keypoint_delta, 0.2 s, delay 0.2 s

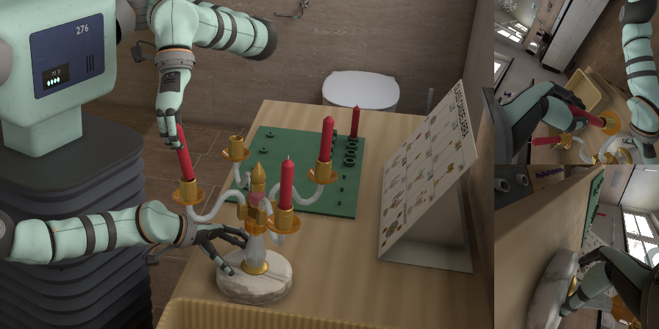R 1 782 1038, 75 59 -32, 44 -8 89, 78, tips 3 -5 104, 13 87 104, 3 84 106. L -105 487 977, 19 98 4, 11 -7 99, 12, tips 12 -26 104, 20 -49 105, 5 -52 105. Base. Camera 818, 1 48 88, 100 -2 0

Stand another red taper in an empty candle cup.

R501506498499502503496504495t510502502i505496502m500500500 L499502498495502489498501512t501486496i499506498m500508497 B500500500
